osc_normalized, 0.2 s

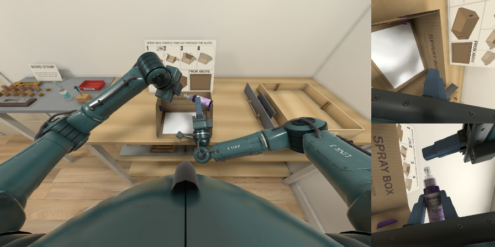R 509 -52 944, 88 7 46, -47 19 86, 29. L 551 34 960, 60 -25 -76, 67 -37 64, 0. Base. Head 0 49. Camera 108 0 1267, 66 0 -75, 0 -100 0

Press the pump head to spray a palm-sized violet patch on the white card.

[0.000, 0.000, 0.000, 0.000, 0.000, 0.000, 1.00, 0.000, 0.000, 0.000, 0.000, 0.000, 0.000, 1.00, 0.000, 0.000, 0.000, 0.000, 0.000]
